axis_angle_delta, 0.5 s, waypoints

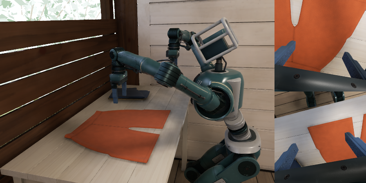R 279 -79 1100, 0 0 -100, 0 100 0, 110. L 486 278 1032, 0 0 -100, 0 100 0, 110. Base. Camera 68 1329 1395, 29 -91 -29, -96 -29 -3

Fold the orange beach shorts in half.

right position: -0.2 -0.1 0.0; rotation: 0.27 -0.96 0.07 0.1
left position: -0.1 -0.1 0.1; rotation: 0.22 -0.98 -0.01 0.2
base: 0.9 0.3 -0.4
